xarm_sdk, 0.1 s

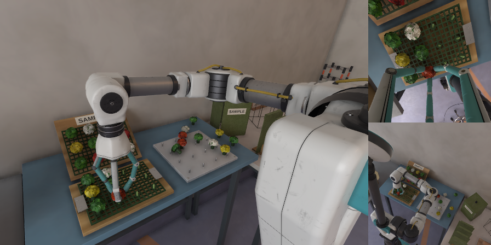R 412 195 880, 0 0 -100, -77 -64 0, 27, tips 0 -20 197, 17 9 198, -17 10 198. Base. Camera -32 310 1345, 71 -53 -47, -57 -82 6
arm.set_servo_cartesian([412.2, 195.2, 879.6, -179.8, 0.0, -50.4])
arm.set_gripper_position(130)
arm.move_thumb(0.0, -19.8, 196.6)
arm.move_index(17.4, 8.7, 197.9)
arm.move_middle(-17.3, 10.1, 198.1)
base.move(0.0, 0.0, 0.0)

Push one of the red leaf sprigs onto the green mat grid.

arm.set_servo_cartesian([412.0, 195.1, 862.3, -180.0, 0.0, -50.3])
arm.set_gripper_position(60)
arm.move_thumb(0.0, 6.1, 187.8)
arm.move_index(-20.6, -12.3, 179.0)
arm.move_middle(20.7, -12.1, 179.0)
base.move(-0.1, -0.1, 0.0)
